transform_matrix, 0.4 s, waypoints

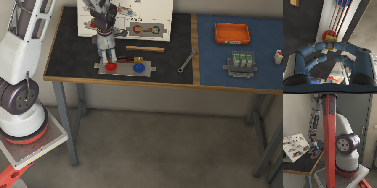R 694 101 911, 0 -1 -100, -38 -93 1, 19, tips 19 -17 130, 18 17 131, -18 17 130, -18 -17 130. Base. Camera 66 -836 2095, 41 46 -78, 77 -63 3
matrix: 0.925 -0.379 -0.001 0.694 -0.379 -0.925 -0.009 0.101 0.003 0.009 -1.000 0.911; gripper: 0.019; thumb: 0.019 -0.017 0.130; index: 0.018 0.017 0.131; middle: -0.018 0.017 0.130; ring: -0.018 -0.017 0.130
base: 0.000 0.000 0.000

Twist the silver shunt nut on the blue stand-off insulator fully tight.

matrix: 0.992 -0.130 0.001 0.704 -0.130 -0.992 -0.010 0.090 0.002 0.009 -1.000 0.927; thumb: 0.018 -0.018 0.130; index: 0.018 0.018 0.131; ring: -0.018 -0.016 0.130
